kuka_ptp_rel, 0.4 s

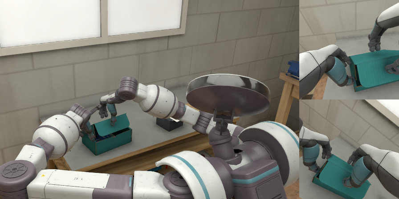R joints 104 17 -57 98 36 -96 54, 823 75 979, 8 1 -100, 99 11 8, 60, tips 21 16 153, 30 95 154, 6 96 154. L joints 121 57 -88 107 64 -55 78, 818 187 917, 4 -42 -91, -98 -19 4, 51, tips 20 -23 154, 30 -94 155, 6 -94 154. Torso joints 328. Base. Camera -423 693 1784, 73 -51 -45, -55 -83 5

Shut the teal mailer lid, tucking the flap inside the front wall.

R: PTP_REL {A1 -1.33, A2 0.72, A3 -0.59, A4 1.31, A5 -2.30, A6 1.87, A7 0.70}
R: GRIP(44.5)
R: SET_thumb({thumb_x 0.1, thumb_y 3.5, thumb_z 0.3})
L: GRIP(54.4)
L: SET_thumb({thumb_x 1.1, thumb_y 0.7, thumb_z -1.0})
